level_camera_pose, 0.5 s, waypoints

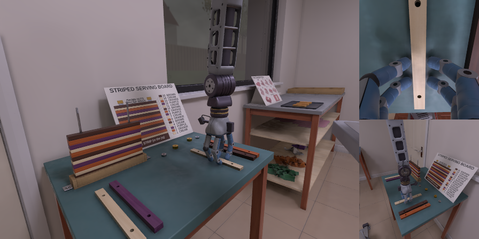R 128 277 575, 0 100 -1, 74 0 68, 25, tips 19 -20 146, 18 20 146, -18 20 146, -18 -21 146. Base. Camera 1132, -1 23 97, 100 4 0
R532569394500600499574500568025t500500500i500500500m500500500r500500500 B500500500

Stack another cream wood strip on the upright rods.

R532570394500600499574500568005t500506500i500495500m500495500r500506500
